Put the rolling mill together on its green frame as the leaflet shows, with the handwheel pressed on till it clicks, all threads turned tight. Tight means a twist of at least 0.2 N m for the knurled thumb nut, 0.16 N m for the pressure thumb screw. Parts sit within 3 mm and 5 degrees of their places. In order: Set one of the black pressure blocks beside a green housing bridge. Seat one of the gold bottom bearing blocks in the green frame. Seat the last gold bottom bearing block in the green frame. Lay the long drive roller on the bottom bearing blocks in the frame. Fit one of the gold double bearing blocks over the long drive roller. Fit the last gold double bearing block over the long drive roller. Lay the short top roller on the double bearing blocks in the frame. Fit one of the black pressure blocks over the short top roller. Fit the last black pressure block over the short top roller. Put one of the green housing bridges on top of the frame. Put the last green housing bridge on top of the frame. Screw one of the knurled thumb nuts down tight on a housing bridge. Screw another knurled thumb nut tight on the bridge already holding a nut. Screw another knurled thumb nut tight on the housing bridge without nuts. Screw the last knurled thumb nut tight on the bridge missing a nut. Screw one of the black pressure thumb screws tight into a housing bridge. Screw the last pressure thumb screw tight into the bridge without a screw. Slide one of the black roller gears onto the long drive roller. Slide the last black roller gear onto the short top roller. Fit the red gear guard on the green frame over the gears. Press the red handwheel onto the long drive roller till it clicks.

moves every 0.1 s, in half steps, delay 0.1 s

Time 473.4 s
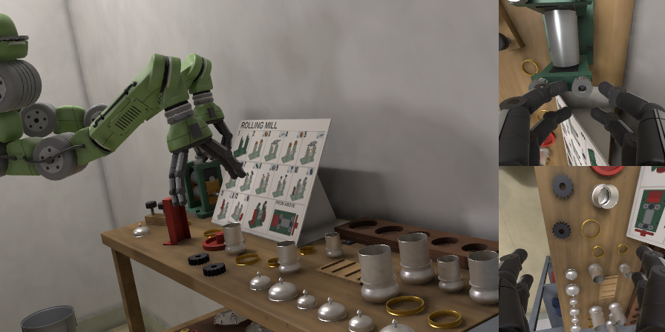C510 R469564581520598495584485552126t518426647i518574647m482574647r482426647e389537601 L466565711505599491585500552037t519527647i518474646m482478646r482521647e390527705

L504498512500394500500i500501500
L501498513500394500500m500499500
L500496514500394500500e498500496
L497498515500396500500e499500494
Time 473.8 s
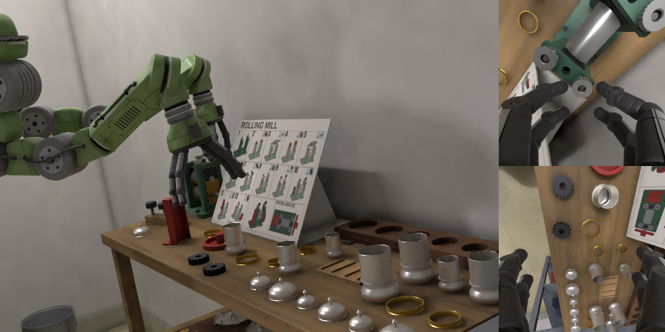C510 R469564581520598495584485552126t518426647i518574647m482574647r482426647e389537601 L468565714510600497523500597033t519524646i518475647m482477646r482524647e389526704

L494498515501396498500e501498496
L491498513501394498500
L487500513500394500500
L486498510500394500500
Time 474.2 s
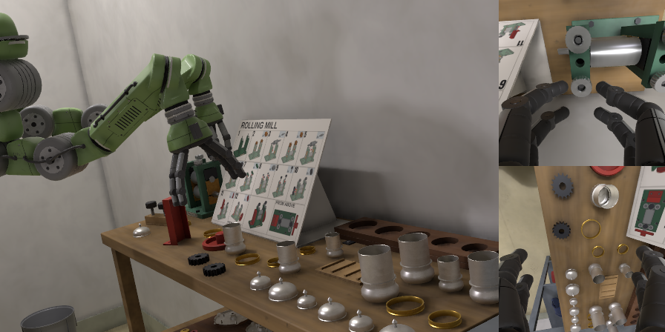C510 R469564581520598495584486552126t518426647i518574647m482574647r482426647e389537601 L468565717509599505447500585033t519524647i518475647m482476646r482524647e389526703

L484498509500394500500
L484498506500394500500
L483498503500394500500
L481498499501396498500e504478501
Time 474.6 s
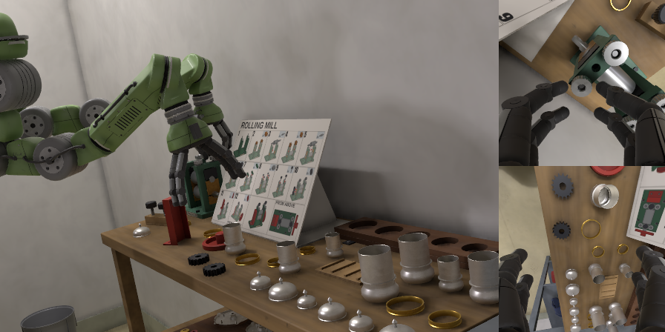C510 R469564581520598495584485552126t518426647i518574647m482574647r482426647e389537601 L465566719502599510403500522033t519524647i518475647m482476646r482524647e389521702

L481498496501396498500
L483498493500394500500
L486498493500396500500
L487498494500414500500e507474505
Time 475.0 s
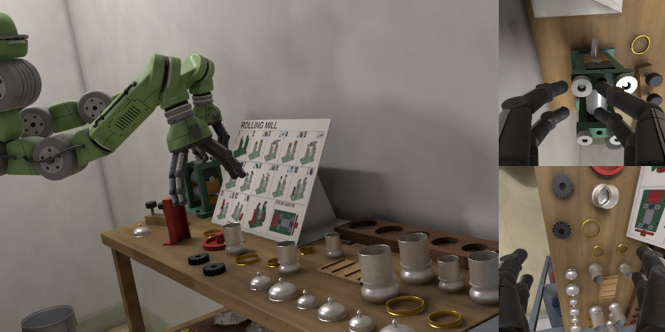C510 R469564581520598495584485552126t518426647i518574647m482574647r482426647e389537601 L462566718494599509415500447033t519524647i518475647m482476646r482524647e389515702

L491498496500436500500t500497500i500504500m500502500r500497500
L492498497500464500500t500495500i500506500m500505500r500495500
L496500499r500495500
Lt500495500i500506500m500505500r500495500
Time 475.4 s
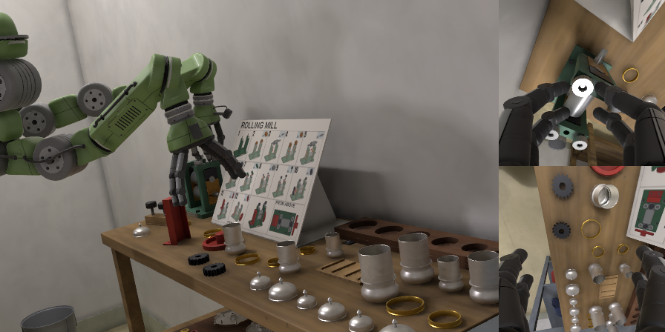C510 R469564581520598495584485552126t518426647i518574647m482574647r482426647e389537601 L460566717490599506451500413027t519521646i518478647m482478646r482522647e390511703

L497502501t500495500i500506500m500505500r500495500
L497500501499502497500t499500500i500506500m500505500r500495500
Li500501499m500505500r500494500
L496500502500502500500m500505500r500494500
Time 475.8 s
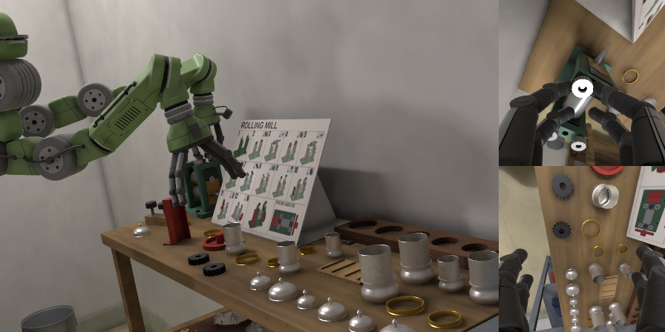C510 R469564581520598495584485552126t518426647i518574647m482574647r482426647e389537601 L460566717491599505451500413020t519519647i518482648m482484646r482516647e389511703

Lm500505500r500494500
L496500499500502500500m500505500r500494500
Lm500505500r500494500
Lm500505500r500495500
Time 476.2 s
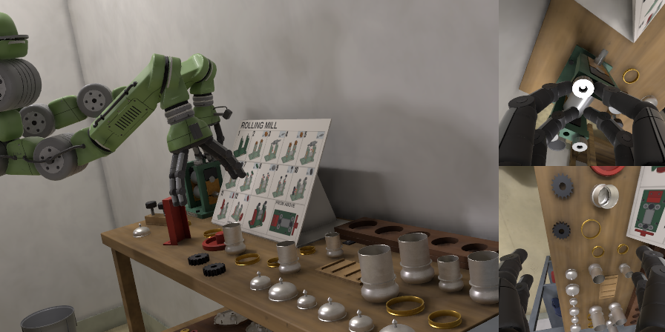C510 R469564581520598495584485552126t518426647i518574647m482574647r482426647e389537601 L460566717491599506450500414022t518520647i518482647m482490647r482509647e389512703

Lm500503500r500499500
Lt501486494i500520492m500518490r500481489
Lt501473487i500537480m500534476r500465475
Lt500465480i500547467m500543463r500456461
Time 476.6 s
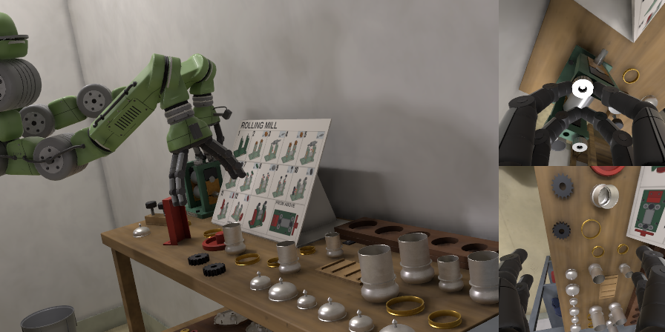C510 R469564581520598495584485552126t518426647i518574647m482574647r482426647e389537601 L460566717491599506449500414018t518517646i518484646m482494646r482505646e389512703

hold
L497496501500506500500r500457463
L499496502500526500500m500541465
L501496506500548500500
L504498508498576499500
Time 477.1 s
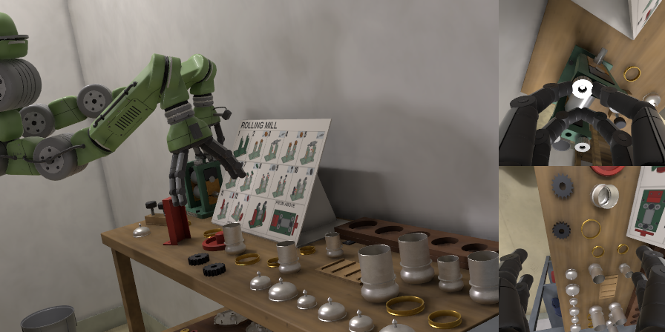C510 R469564581520598495584485552126t518426647i518574647m482574647r482426647e389537601 L460566717491599506442500418016t518516646i518484646m482495645r482504645e389512702

L507498507498598499500
L508496506500606500500
Re503498499 L511496502500606500500e501536498
L510496500500608500500
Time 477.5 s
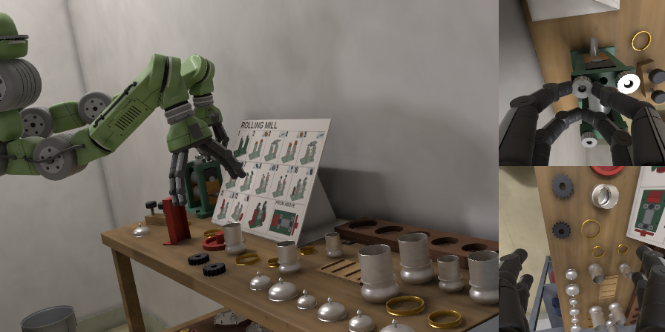C510 R469564581520598495584486552126t518426647i518574647m482574647r482426647e389537601 L463566719497599510404500471016t518516646i518484646m482495645r482504645e389518702

L509496497500608500500
L509496494500608500500
L508496491500608500500
L505496489500608500500
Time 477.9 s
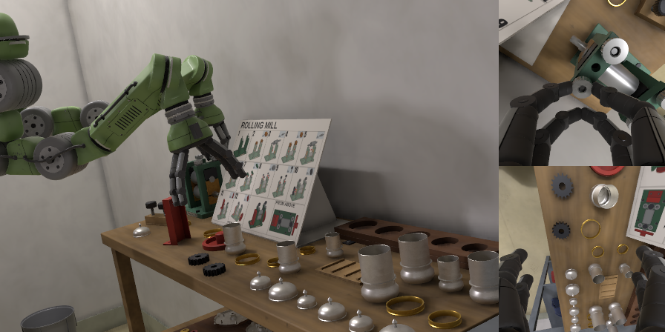C510 R470564581520598495584485552126t518426647i518574647m482574647r482426647e389536601 L466567719505599509412500548016t518516646i518484646m482495645r482504645e389524702

L503496488498608499500
L499496487498608499500
L497496486500608500500
L495496487502608501500
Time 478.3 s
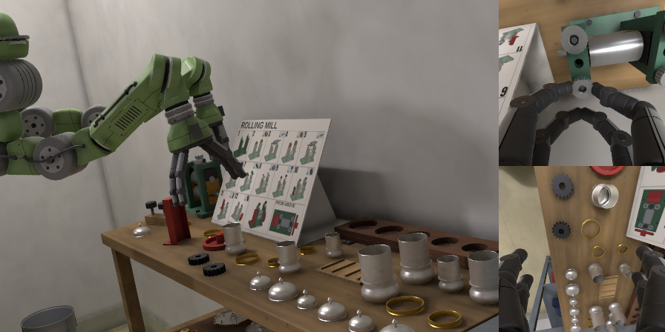C510 R470564581520598495584486552126t518426647i518574647m482574647r482426647e389536601 L468567716511599502474500597016t518516646i518484646m482495645r482504645e388527703

L492496487499606502500
L489496488499606502500
L485496490500608500500
L484496492500608500500
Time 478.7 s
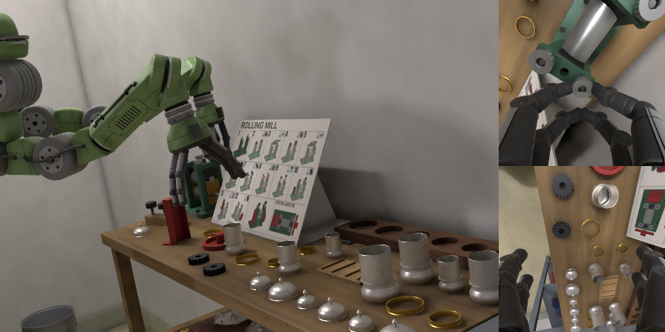C510 R469564581520598495584485552126t518426647i518574647m482574647r482426647e389536601 L468567712509599494551500586016t518516646i518484646m482495645r482504645e389527704

Re503500499 L483496493500604500500t500474487i500537478m500534476r500465475e511496505
L482496498500588500500t500491497i500514495m500513494r500486494e509498504
L486496500500566500500t500501500i500500501m500500501r500500501
L490496500500536500500t500501500i500499500m500499500r500501500
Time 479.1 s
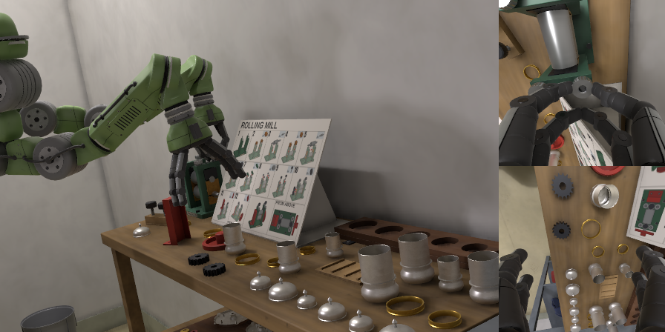C510 R469564581520598495584485552126t518426647i518574647m482574647r482426647e389536601 L465567710503599490596500528017t518517646i518484646m482495645r482505646e390527705

L494496501t500501499i500499499m500499499r500501499
L496496502t500501500i500499499m500499499r500501499
L497494501500494500500t500505500i500495500m500493500r500506500
L499494502500474500500t500509500i500491500m500485501r500515500
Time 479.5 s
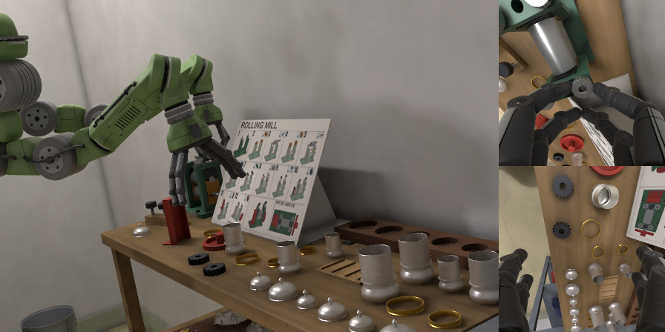C510 R469564581520598495584485552126t518426647i518574647m482574647r482426647e389537601 L465566711501599489599500512022t518519646i518481646m482492645r482507646e391526705

L502496501500450500500t500506500i500493500m500486501r500515500
L505496503500422500500t501502500i500498500m500490501r500511500
L507498507500402500500t501498500
L508498510500394500500i500502500
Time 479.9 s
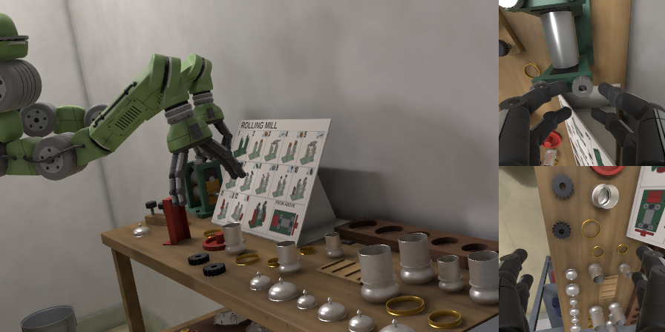C510 R469564581520598495584485552126t518426647i518574647m482574647r482426647e389537601 L466565711505599491589500546037t518527646i518474646m482478646r482521646e390526705

L507498512500394500500t500498500r500501500
L503498514500392500500m500499500e496502495
L500498514500392500500e498502496
L497498515500392500500e501500496
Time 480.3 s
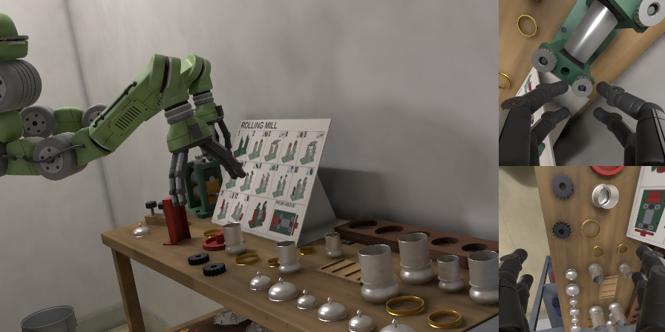C510 R469564581520598495584485552126t518426647i518574647m482574647r482426647e389537601 L468565714510599497529501596032t519524646i518476646m482477647r482524646e389527704

L494498515500394500500
L490498515500392500500
L488498514501392498500
L486498510501392498500
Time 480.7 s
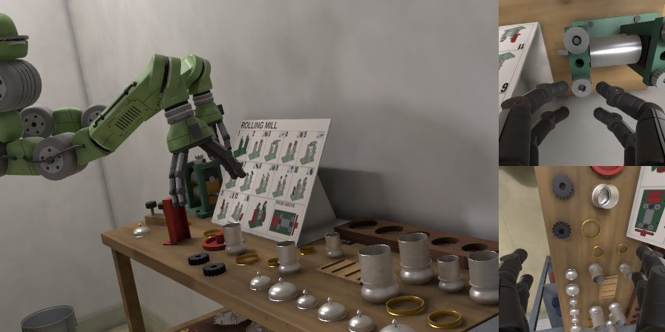C510 R469564581520598495584485552126t518426647i518574647m482574647r482426647e389537601 L468565717509600504451501587032t519524646i518476646m482476647r482524646e389526703

L484498509500392500500
L484498506500392500500
L483498503500392500500e506476499
L481498499500392500500
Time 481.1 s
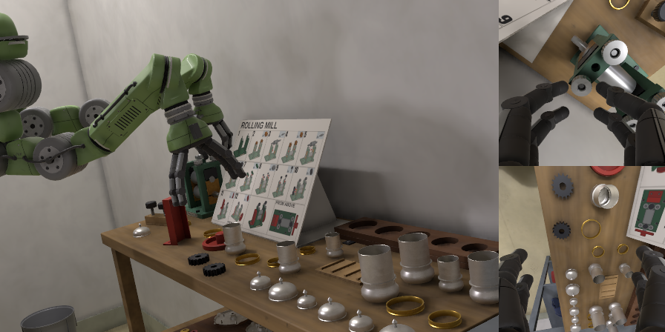C510 R469564581520598495584485552126t518426647i518574647m482574647r482426647e389537601 L465565719503599510403500525032t519524646i518476646m482476647r482524646e389522702

L482498498500392500500
L482498495500392500500
L483498493500396500500
L488498492500412500500e503474502
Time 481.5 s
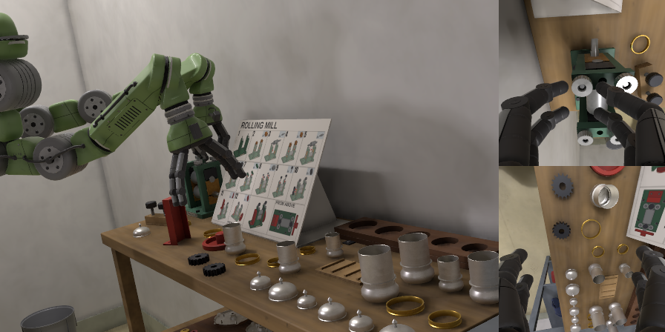C510 R469564581520598495584485552126t518426647i518574647m482574647r482426647e389537601 L462566718494599509415500447032t519524646i518476646m482476647r482524646e389515702

L490498493500434500500t500498500i500502500m500503500r500498500
L492500497500464500500t500496500i500505500m500505500r500496500
L496500499m500505500
Lt500496500i500505500m500505500r500496500
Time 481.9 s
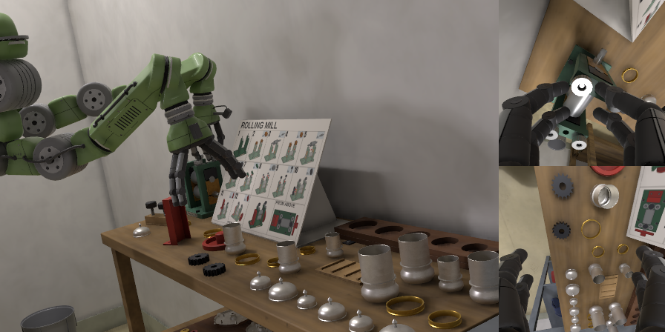C510 R469564581520598495584485552126t518426647i518574647m482574647r482426647e389537601 L460566717491599505451500413028t519522646i518478646m482478647r482522646e389511703

L497502501t500496500i500505500m500505500r500496500
L497500501500502500500t500496500i500505500m500505500r500496500
Lt500501500i500499500m500505500r500496500
L496500499500502500500m500505500r500496500
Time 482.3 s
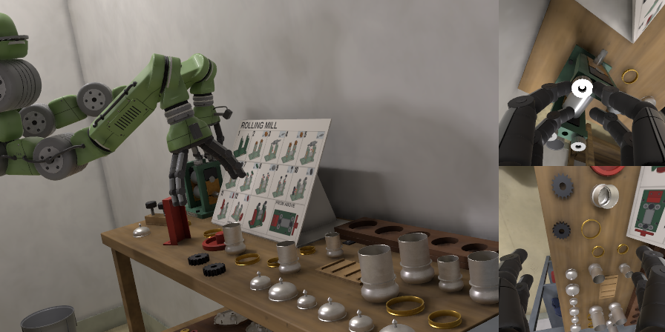C510 R469564581520598495584485552126t518426647i518574647m482574647r482426647e389537601 L460566717491599505451500413021t519518647i518482647m482484647r482517646e390511703

Lm500506500r500496501
L496498502499502497500m500506500r500496500
L496498502m500506500r500495500
L494500501500502500500m500505500r500494500
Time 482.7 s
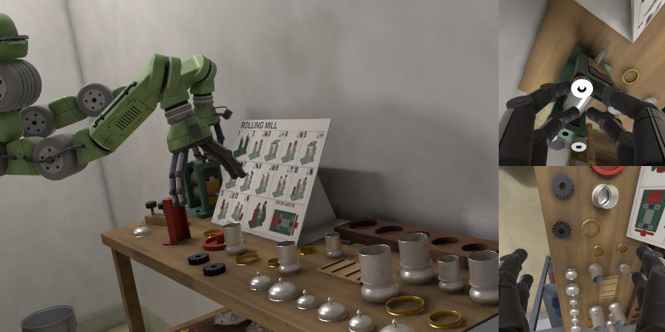C510 R469564581520598495584485552126t518426647i518574647m482574647r482426647e389537601 L460566717491599506450500414023t519520646i518480647m482491647r482513647e389511703

Lr500495500
L497498501r500495500
Lt500493498i500511497m500511495r500490495
Lt500480491i500530486m500530481r500472482
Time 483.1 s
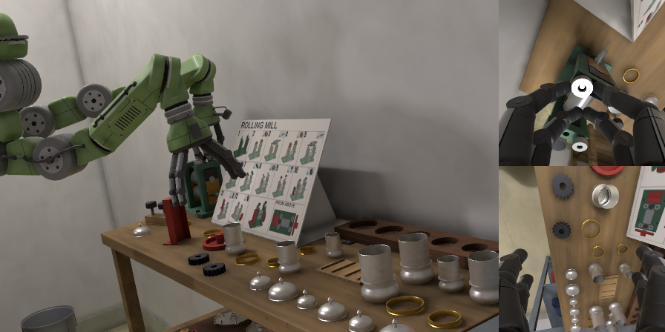C510 R469564581520598495584485552126t518426647i518574647m482574647r482426647e389537601 L460566717491599506449500414023t519520646i518480647m482494647r482508647e389512703

Lt500498500i500503499m500506498r500495498
L496498499500504500500t500486494i500521490m500523486r500477487
L498498503500524500500t500473486i500538477m500538470r500462472
L501498506500548500500t500467480i500546468m500545460r500455462
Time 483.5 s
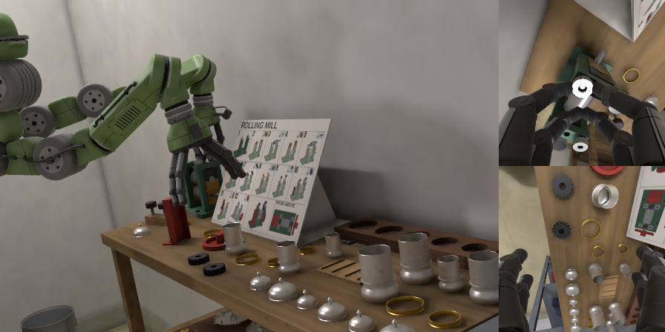C510 R469564581520598495584485552126t518426647i518574647m482574647r482426647e389537601 L460566717491599506448500415018t519517646i518483646m482496647r482506646e389511703

L504498508500574500500
L507498507498594499500
L508496506498602499500
Re502500501 L509496504500604500500t500469482e500536500
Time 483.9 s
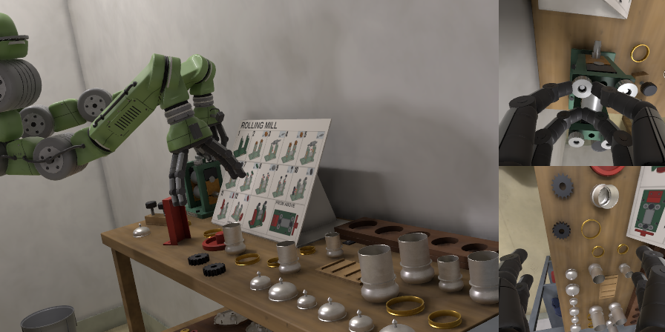C510 R469564581520598495584485552126t518426647i518574647m482574647r482426647e389537601 L462567719495599509413500451016t519516645i518484645m482496646r482505645e389516702

L510496500500604500500
L509496497500604500500
L509496494500604500500
L507496493500606500500
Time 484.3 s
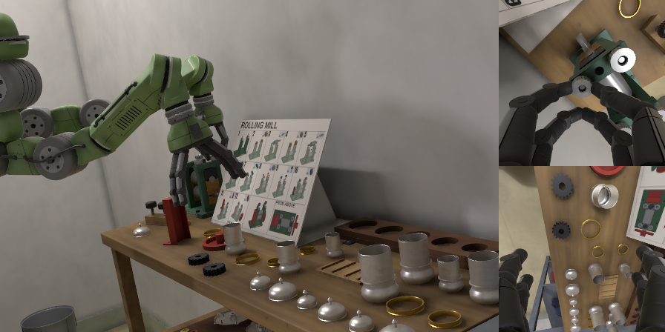C510 R470564581520598495584486552126t518426647i518574647m482574647r482426647e389536601 L465567719503599510403500526016t519516645i518484645m482496646r482505645e389523702

L507496490498604499500
L503496488500604500500
L501496488500604500500
L497496486499604502500
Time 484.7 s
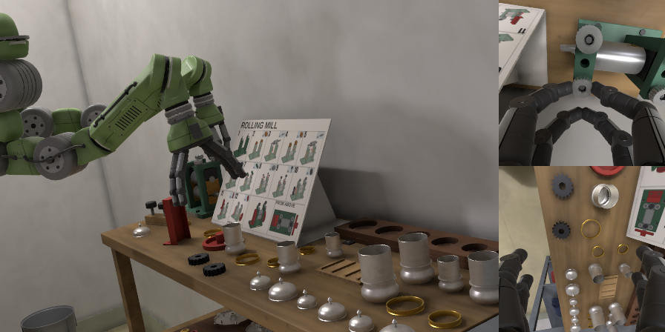C510 R469564581520598495584486552126t518426647i518574647m482574647r482426647e389536601 L468567717509599505449500586016t519516645i518484645m482496646r482505645e388526703

L495496487499604502500
L492496487500602500500
L491496489500586500500
L490496493500564500500
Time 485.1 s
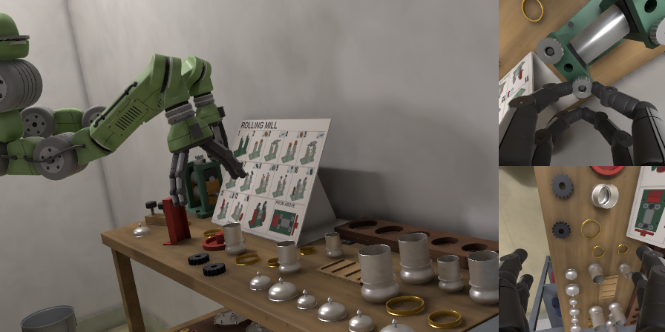C510 R470564581520598495584486552126t518426647i518574647m482574647r482426647e389536601 L468567714510599498524500597016t519516645i518484645m482496646r482505645e389527704

L492496497500534500500
L493496500500512500500
hold
hold
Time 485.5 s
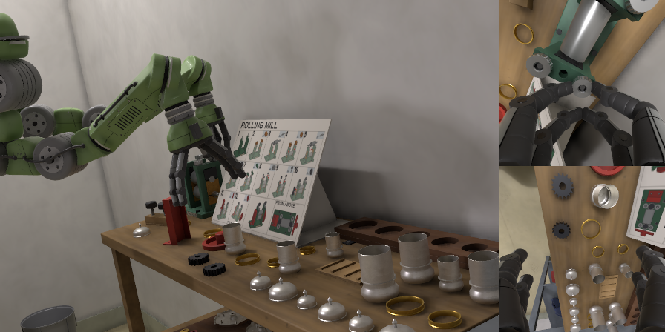C510 R469564581520598495584485552126t518426647i518574647m482574647r482426647e389536601 L468567712509599495552500585016t519516645i518484645m482496646r482505645e389527704

L493496500499524502500
L489496498499546502500
L489496498500542500500
Re503500499 L491496499500532500500e506502502
